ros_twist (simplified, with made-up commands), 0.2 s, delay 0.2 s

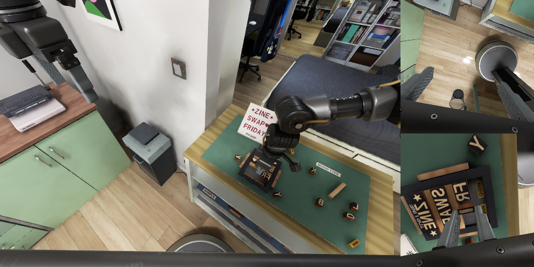R 426 -239 64, 0 0 -100, -80 60 0, 25. L 409 271 449, 0 0 -100, -52 -86 0, 110. Camera 127 1 640, 64 1 -77, 1 -100 0

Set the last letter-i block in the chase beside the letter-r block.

right_twist: {linear: {x: 0.002, y: 0.000, z: -0.041}, angular: {x: -0.05, y: 0.00, z: 0.00}}
right_gripper: {position: 0.013}
left_twist: {linear: {x: 0.000, y: 0.000, z: 0.000}, angular: {x: 0.00, y: 0.00, z: 0.00}}
left_gripper: {position: 0.110}
